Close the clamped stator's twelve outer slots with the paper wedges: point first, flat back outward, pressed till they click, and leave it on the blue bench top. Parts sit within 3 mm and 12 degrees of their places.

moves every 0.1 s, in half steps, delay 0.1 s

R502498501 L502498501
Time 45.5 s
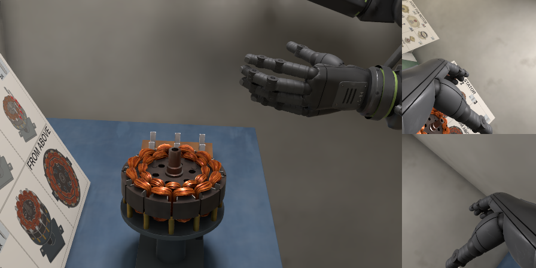C527 R495549521432488428428495569081t513490603i518589604m503590605r489590602l476588586e614573536 L529562413422487561561503579081t513510603i518411604m503411605r489410602l476412586e651560406

B504503501
B514510505
B526519510
B536526513
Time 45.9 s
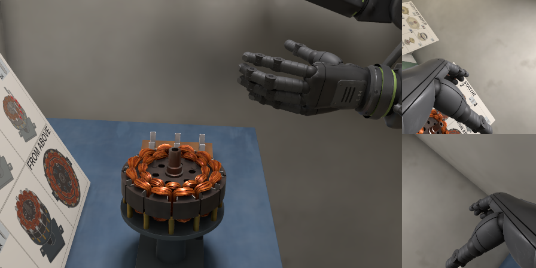C527 R491548516433487427427495568081t513490603i518589604m503590605r489590602l476588586e607573532 L526560409421487559559504580081t513510603i518411604m503411605r489410602l476412586e645560403

B542530515
B541530515
B536525513
B526518509
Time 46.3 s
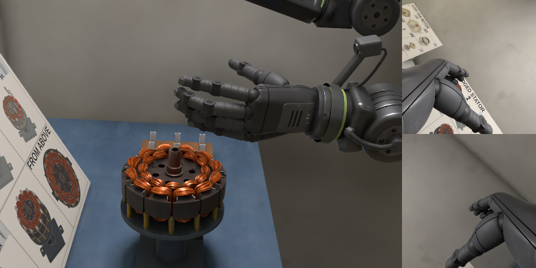C527 R466549497436489424424495564081t513490603i518589604m503590605r489590602l476588586e586573520 L507562392418487556556503583081t513510603i518411604m503411605r489410602l476412586e630560393

B513509505
hold
hold
hold
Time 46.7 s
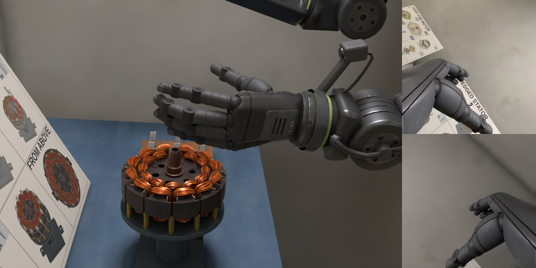C527 R465548495437488423423495564081t513490603i518589604m503590605r489590602l476588586e583573518 L506561390418487555555503583081t513510603i518411604m503411605r489410602l476412586e628560391

hold
hold
hold
R504498501
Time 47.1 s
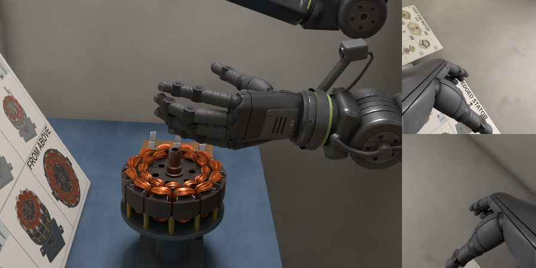C527 R464549495437488423423495564081t513490603i518589604m503590605r489590602l476588586e582573518 L505562390418487555555503583081t513510603i518411604m503411605r489410602l476412586e627560391

hold
hold
hold
hold
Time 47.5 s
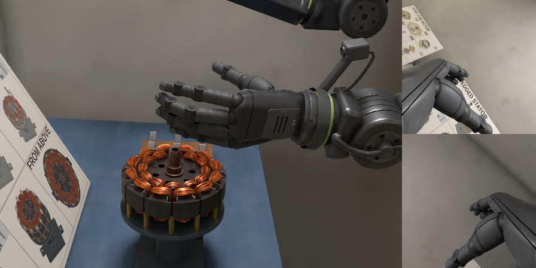C527 R465549495437488423423495564081t513490603i518589604m503590605r489590602l476588586e582573518 L506561390418487555555503583081t513510603i518411604m503411605r489410602l476412586e627560391

hold
Li499500500m500508500r500503501
Li497500500m500529494r500520500l501510505
Li496500500m501547476r501549484l504536503
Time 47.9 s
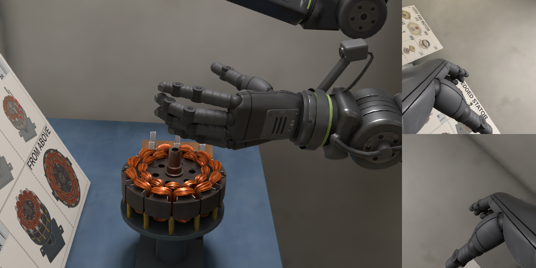C527 R464549495437488423423495564081t513490603i518589604m503590605r489590602l476588586e582573518 L505562390418487555555503583081t513510603i517411604m503420605r489415603l477414587e627560391

Li496500500m502543464r502552463l506554484
Lm502525466r502535457l505544462
Ll502521462
hold
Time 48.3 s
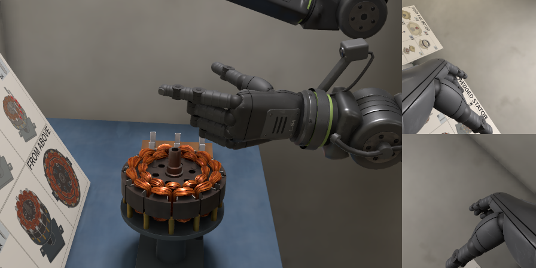C527 R464549495437488423423495564081t513490603i518589604m503590605r489590602l476588586e582573518 L505562390418487555555503583060t513511603i513412604m505463567r491467562l482468558e627560391

Lm500500495l500499493
L502502505t500497501i500504501r500499496l500499497
L500510517498502499500t500491501i500510501
L494524536496508494500t500489501i500512501
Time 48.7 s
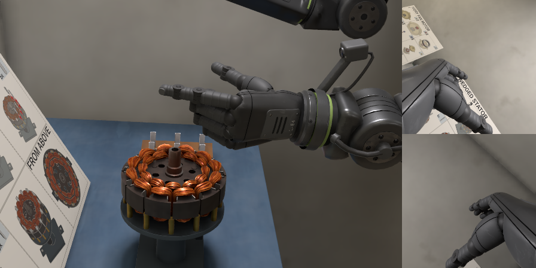C527 R465549495437488423423495564081t513490603i518589604m503590605r489590602l476588586e582573518 L505562391418487555555503583055t513508604i513417606m505463562r491466556l482467550e627561391

L488542562489522485500t500488500i500509499r500500499
L483556584479540472500t500489500i500508499
L479562595466558461500t500488500i500510500
L475558600456572454500t500486500i500513500
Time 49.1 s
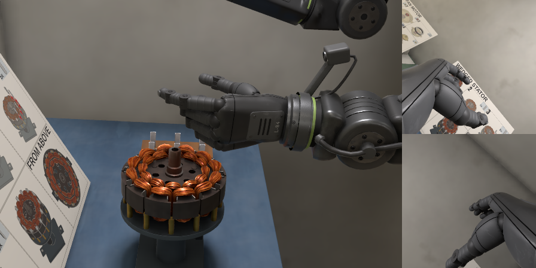C527 R465549495437488423423495564081t513490603i518589604m503590605r489590602l476588586e582573518 L503570403428502570570503572034t513493605i513430605m505463562r492466556l482467550e623559383

L473544605445580454500t500489500i500512500
L472530612439584458500t500490500i500511500
L473518616432586466500t500492500i500505500
L474514612427586473500t500500499e275400401
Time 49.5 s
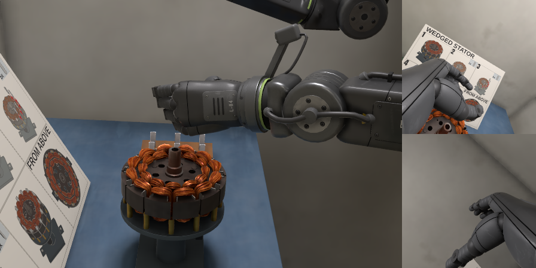C527 R465549495437488423423495564081t513490603i518589604m503590605r489590602l476588586e582573518 L498577423469538587594500533015t513481605i513443606m505463562r492466555l482467550e598549357

L476516607423584482500t501487497i502515496m500500499r500500499l501500499
L479518606422584490500t500498500i500501500m500501500r500501500l501500500
L479520610423586499500t501491498i501509497r500500499
L481522617424588506500t499503501i498493501m500500501r500500501
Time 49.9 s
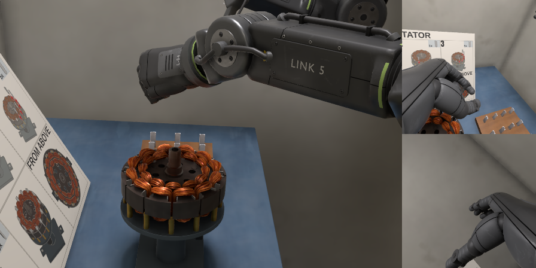C527 R464549495437488423423495564081t513490603i518589604m503590605r489590602l476588586e582574518 L495582440510572568599497489005t513474604i514449604m505464562r492466555l482467550e566541354

L481526622427590516500i499495501
L482530624430590524500
L483534623435590532500
L486536621439588538500
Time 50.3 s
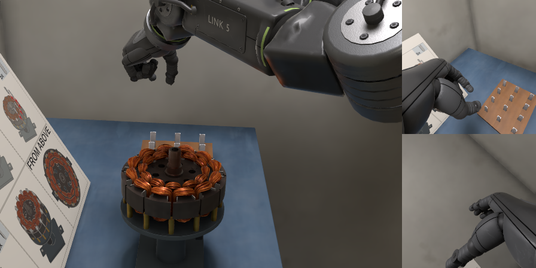C527 R464549495437488423423495564081t513490603i518589604m503590605r489590602l476588586e582574518 L492589458525593526583493444010t513477604i513445605m505463563r492466556l482467550e543544372

L487538618445588547500
L490542615451586551500
L491544613458586556500
L492548611465586561500
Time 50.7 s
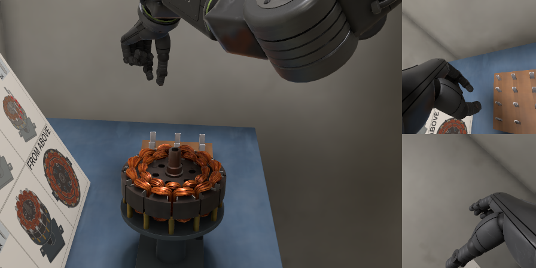C527 R464549495437488423423495564081t513490603i518589604m503590605r489590602l476588586e582574518 L489596476503599490549490413010t512477604i513444605m505463563r492466556l482467550e530543393

L493556609473586562500
L494566601481580559500
L496576580489562548500
L500582554495542533500
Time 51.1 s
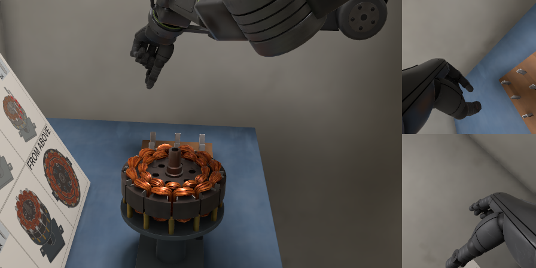C527 R464549495437488423423495564081t513490603i518589604m503590605r489590602l476588586e582574518 L485606492465592483511486402010t512477604i513444605m505463563r492466556l482467550e527544409

L502572527499522519500
L504556510
L504534501
hold
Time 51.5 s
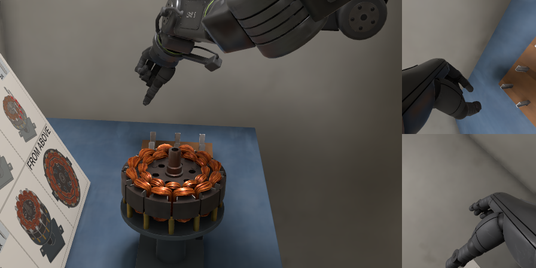C527 R465549495437488423423495564081t513490603i518589604m503590605r489590602l476588586e582574518 L485616496456589486502485401010t512477604i513444605m505463563r492466556l482467550e530547415

hold
hold
hold
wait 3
L505498498
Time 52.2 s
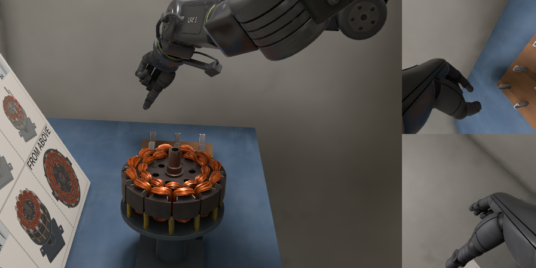C527 R464549495437488423423495564081t513490603i518589604m503590605r489590602l476588586e582574518 L485617496456589486502486401010t512477604i513444605m505463563r492466556l482467550e530548415

hold
hold
hold
L512510503
L520526504500502500500e506506511
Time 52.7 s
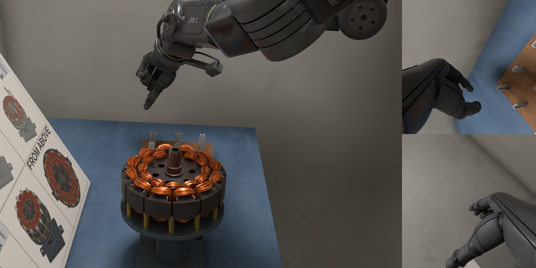C527 R465549495437488423423495564081t513490603i518589604m503590605r489590602l476588586e582574518 L485617496456589486502486401010t512477604i513444605m505463563r492466556l482467550e530548415

L522548505
L518562503501502498500
L512562503501502498500
L508550501
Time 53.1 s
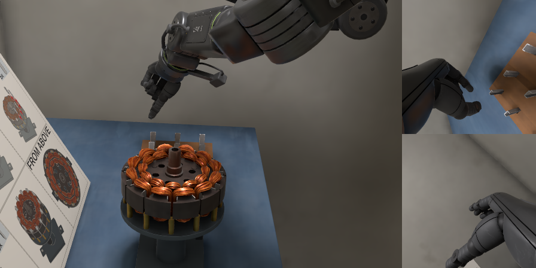C527 R465549495437488423423495564081t513490603i518589604m503590605r489590602l476588586e582573518 L488625496457589487501486401010t512477604i513444605m505463563r492466556l482467550e533551418

L503530499
L503514499
hold
hold
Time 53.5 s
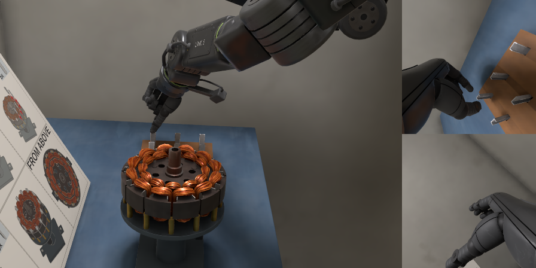C527 R464549495437488423423495564081t513490603i518589604m503590605r489590602l476588586e582573518 L489630497457589487501486401010t512477604i513444605m505463563r492466556l482467550e534552420

hold
L503508499t500498500i500502500
L501516498t500496500i500505500
L501518498
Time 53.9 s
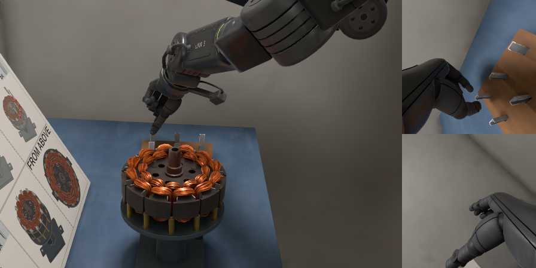C527 R464549495437488423423495564081t513490603i518589604m503590605r489590602l476588586e582573518 L489631497457589487501486401008t512475604i513446605m505463563r492466556l482467550e535552421

L500512500t500496500i500505500
L503506499t500497500i500505500
L503502499t500497500i501505500
Lt500497500i501505500
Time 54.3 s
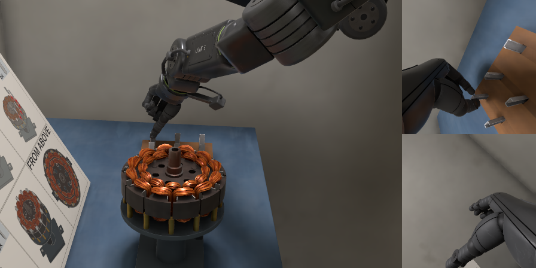C527 R464549495437488423423495564081t513490603i518589604m503590605r489590602l476588586e582573518 L488633497457589487501486401001t513471604i513452606m505463563r492466556l482467550e535552423

Lt500496501i501505500
Lt500496500i500505499
L503496499t500496500i500504499
L503486499t500497499i500504499r500500499
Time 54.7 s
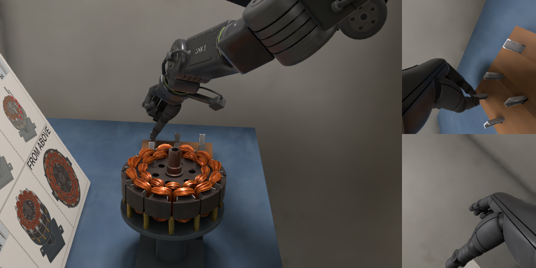C527 R465549495437488423423495564081t513490603i518589604m503590605r489590602l476588586e582573518 L488633497457589487501486401000t512469605i514456606m505463563r492466556l482467550e535552423

L503472499t501493498i501507498m500500498r500500498l500500498
L503448497m500500497r500500497
L505428493t501493498i502508497l500500498
L512410470m500500497r500500498l500500498
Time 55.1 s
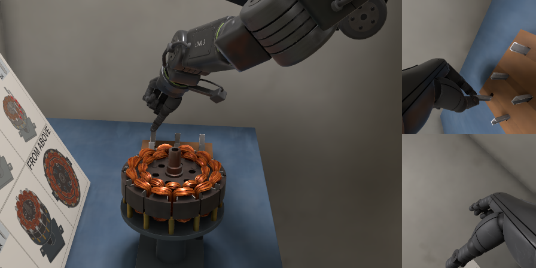C527 R464549495437488423423495564081t513490603i518589604m503590605r489590602l476588586e582573518 L489627496457589487501486401000t513468605i514457606m505463560r492466553l482467548e533551418

L521400442i501507498m500500497r500500498l500500498
L535402408r500500498
L545410384500502500500
L549416369500522500500t501493498m500500498r500499498l500499499e497440346
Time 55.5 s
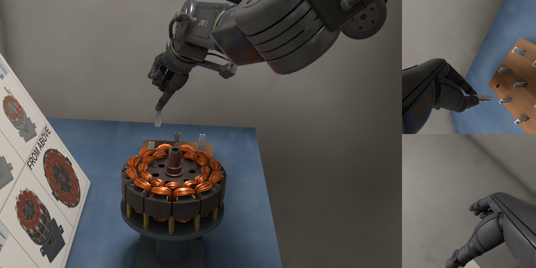C527 R464549495437488423423495564081t513490603i518589604m503590605r489590602l476588586e582573518 L493611485456589488500486401000t512468605i514457606m505463557r492466551l482467546e532547399

L551422363498546499500
L551426368489570500500
L551432374480584503500
L549434379470592510500
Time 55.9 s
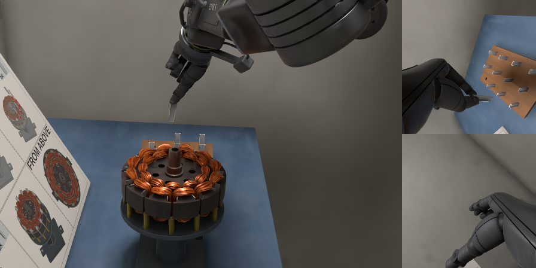C527 R465549495437488423423495564081t513490603i518589604m503590605r489590602l476588586e582573518 L501599464452588498469482407000t512468605i514457606m505463556r492465550l482466545e530532376

L547438383464594515500
L548446381464594520500
L549454378470594520500
L547468372485596505500
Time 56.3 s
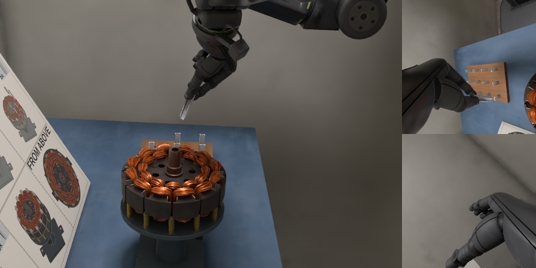C527 R464549495437488423423495564081t513490603i518589604m503590605r489590602l476588586e582573518 L508590445445583509432461439000t512468605i514457606m505463556r492465550l482466545e533515363

L543478371498594484500
L536488383511584457500
L527494401517570438500
L521504420516554433500
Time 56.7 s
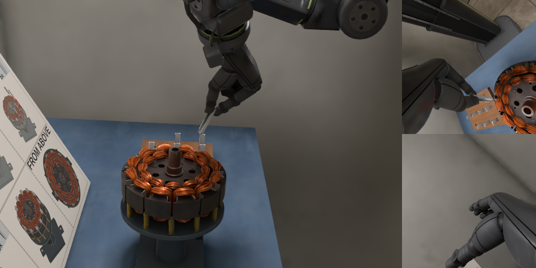C527 R465549495437488423423495564081t513490603i518589604m503590605r489590602l476588586e582573518 L515588425468589532406474478000t512468605i514457606m505463556r492465550l482466545e541509353

L517514436513538441500
L515522458508524458500
L509526478
L505522493
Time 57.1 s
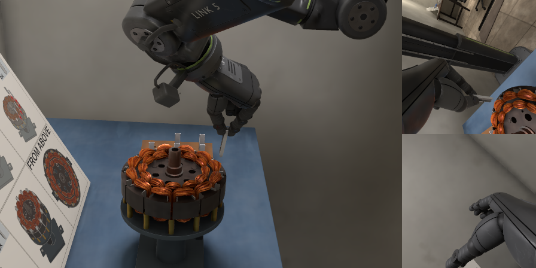C527 R464549495437488423423495564081t513490603i518589604m503590605r489590602l476588586e582573518 L518591417499591540400501494000t512468605i514457606m505463556r492465550l482466545e539512356

hold
hold
hold
hold
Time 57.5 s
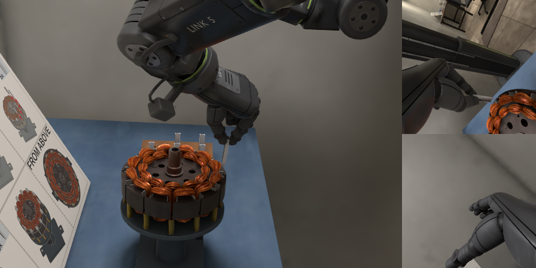C527 R464549495437488423423495564081t513490603i518589604m503590605r489590602l476588586e582573518 L518593417501592540400503495000t512468605i514457606m505463556r492465550l482466545e539513357

hold
hold
L503498503
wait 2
L499500504499500497500
L496504505496500490500e479500520
L493508506495500485500
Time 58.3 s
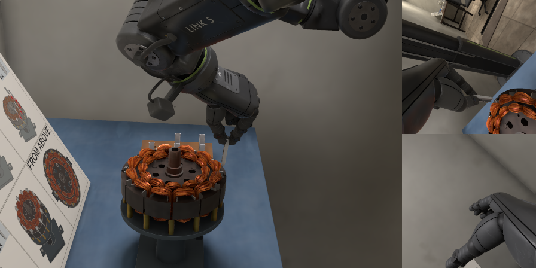C527 R465549495437488423423495564081t513490603i518589604m503590605r489590602l476588586e582573518 L518593417502592540400505495000t512468605i514457606m505463556r492465550l482466545e537514358

L494510504494500487500e471500529
L497512503e478498521
L499512502
L502512501
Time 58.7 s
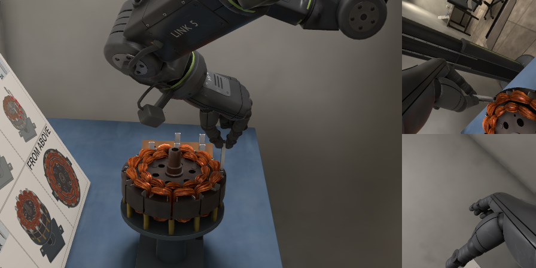C527 R464549495437488423423495564081t513490603i518589604m503590605r489590602l476588586e582574518 L517595417508592538401510495000t512468605i514457606m505463556r492465550l482466545e534514361

L504512501
L502512501
L502512501
L502512501
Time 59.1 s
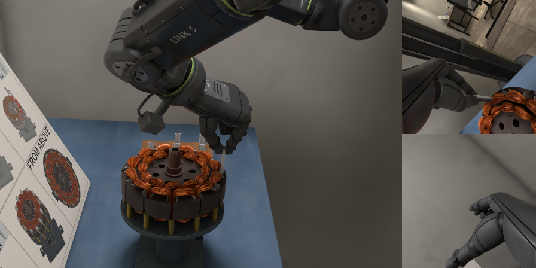C527 R465549495437488423423495564081t513490603i518589604m503590605r489590602l476588586e582574518 L517597417508592538401510495000t512468605i514457606m505463556r492465550l482466545e533515362

L502512501501500498500
L502512501
L501514503499500497500
L501514503
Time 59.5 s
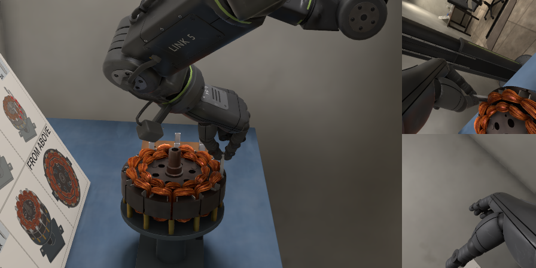C527 R464549495437488423423495564081t513490603i518589604m503590605r489590602l476588586e582574518 L517600417509592538401511495000t512468605i514457606m505463556r492465550l482466545e533516363

L499512502
L499512502501500498500
hold
hold
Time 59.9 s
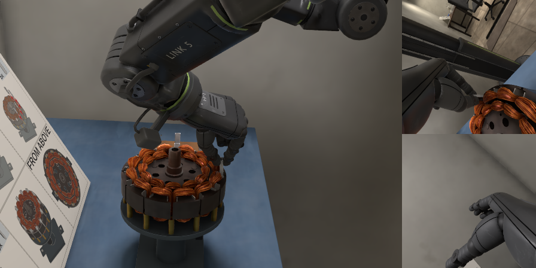C527 R465549495437488423423495564081t513490603i518589604m503590605r489590602l476588586e582574518 L517602417510592538401513495000t512468605i514456606m505463556r492465550l482466545e532518364

hold
hold
L500504500t501494498i501505498
L500508500498502499500t500498499i500502499
Lt500501500i500499500
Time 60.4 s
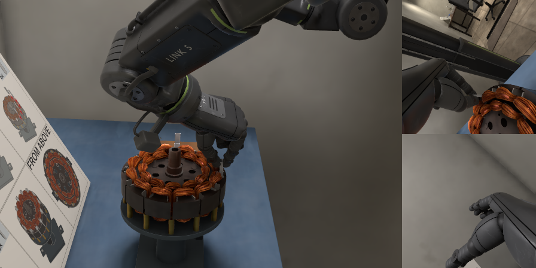C527 R465549495437488423423495564081t513490603i518589604m503590605r489590602l476588586e582574518 L517602417510592538401513495000t512467605i514456606m505463556r492465550l482466545e532518365

Lt500502500
Lt500503500i500499500
L501498503499500502500t501504500i500498500
L503492503500500506500t500508501i499493500m500500501r500500501l500500501
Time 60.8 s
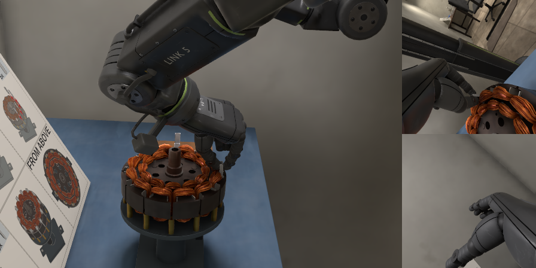C527 R465549495437488423423495564081t513490603i518589604m503590605r489590602l476588586e582574518 L517603417511592537401513496000t512468604i514454606m505463556r492465550l482466545e532519365

L504488501500500511500t501513500i499488499m500500502r500501502
L510484502499500513500t500507500i499491499r500501504l500500502
L517486500498500514500t500503500m500500502
L523490501500500517500i500499500m500500502r500500503e517476474
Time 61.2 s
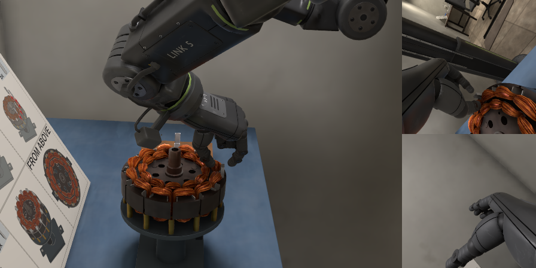C527 R464549495437488423423495564081t513490603i518589604m503590605r489590602l476588586e582574518 L517601417505593537400508496012t512478604i513444605m505463557r492466553l482466547e534516362

L528494500500500517500t500499500l501501503
L523498503m500500502
L518504503m500500502r500500501l500500501
L510508502l500501501
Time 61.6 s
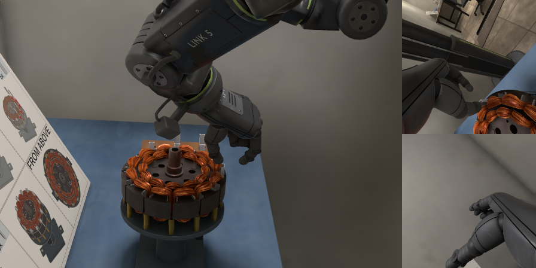C527 R465549495437488423423495564081t513490603i518589604m503590605r489590602l476588586e582573518 L520601417498593537400499496011t512477604i513444605m505463560r492466555l482467550e536514359

L508510501m500500502
L506512502
L504512501m500500502
L504510501
